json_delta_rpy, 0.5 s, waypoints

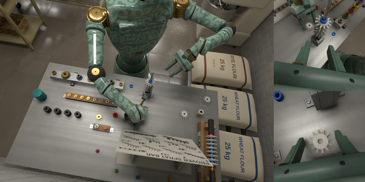R 535 -107 20, -44 24 -87, 50 87 -1, 70. L 448 75 232, 12 -70 -70, -99 -15 -2, 38. Base. Camera 850 -275 1029, -38 17 -91, 27 96 6

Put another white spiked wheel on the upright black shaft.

{"right": {"position": {"x": 0.2, "y": -0.2, "z": -2.3}, "rotation": {"roll": 0.0, "pitch": -0.1, "yaw": 0.0}}, "left": {"position": {"x": -10.4, "y": 71.6, "z": 2.6}, "rotation": {"roll": 0.2, "pitch": 0.2, "yaw": -0.2}}}
